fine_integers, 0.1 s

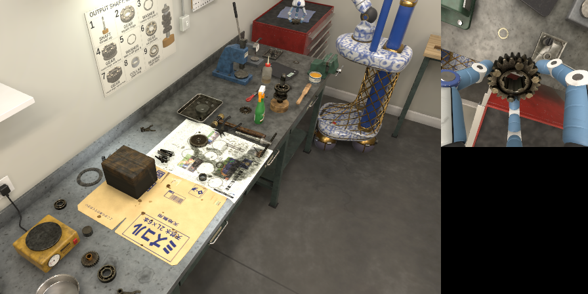R 467 324 274, -10 23 -97, 99 -10 -12, 65, tips 0 -41 146, 35 20 146, -35 20 146. Base. Camera -468 2669 1248, 42 -63 -66, -83 -56 1
46704,32372,27365,-21606,-19328,-1218,6505,0,-4064,14615,3490,2047,14646,-3516,2004,14643,0,0,0

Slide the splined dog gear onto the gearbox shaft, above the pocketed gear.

46643,32309,27524,-21607,-19327,-1232,5006,0,-1811,13932,878,376,13643,-813,225,13542,-3775,1993,-18
